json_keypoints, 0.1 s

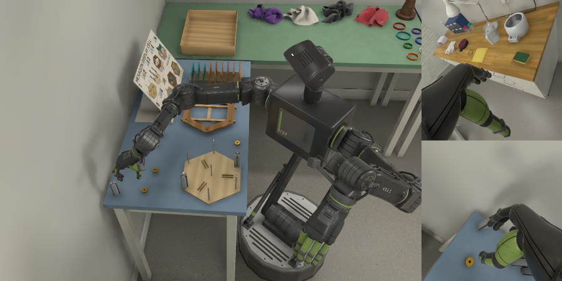R 635 -382 993, 0 0 -100, 70 -71 0, 52, tips 15 13 124, 24 80 126, 7 80 126, -10 40 66, -21 39 59. L 523 340 1287, -1 0 -100, -100 0 1, 96, tips 15 12 123, 21 -106 124, 4 -106 125, -13 -107 122, -28 -104 102. Base. Camera 1022 507 2207, -46 -49 -75, -71 71 -3
{"right": {"points": [635.3, -382.1, 1113.2, 609.5, -356.4, 993.4, 660.0, -407.2, 993.0], "thumb": [14.9, 13.4, 124.4], "index": [23.9, 79.9, 125.6], "middle": [6.8, 80.1, 125.8], "ring": [-9.9, 40.1, 65.9], "little": [-21.0, 39.0, 59.3]}, "left": {"points": [524.9, 339.9, 1406.7, 465.4, 340.2, 1287.5, 581.3, 340.1, 1286.0], "thumb": [15.1, 12.0, 123.1], "index": [21.1, -105.7, 124.2], "middle": [4.0, -106.2, 125.3], "ring": [-12.5, -106.9, 121.5], "little": [-28.1, -104.4, 102.2]}, "base": [0.0, 0.0, 0.000]}

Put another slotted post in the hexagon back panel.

{"right": {"points": [645.6, -396.1, 1113.0, 620.9, -369.3, 993.2, 669.1, -422.3, 992.8], "thumb": [14.9, 13.3, 124.4], "index": [23.9, 80.3, 125.6], "middle": [6.8, 80.0, 125.9], "ring": [-9.9, 40.1, 65.7], "little": [-20.7, 39.0, 59.4]}, "left": {"points": [524.8, 339.8, 1406.7, 465.3, 340.1, 1287.5, 581.3, 340.0, 1285.9]}, "base": [0.0, -0.1, 0.000]}
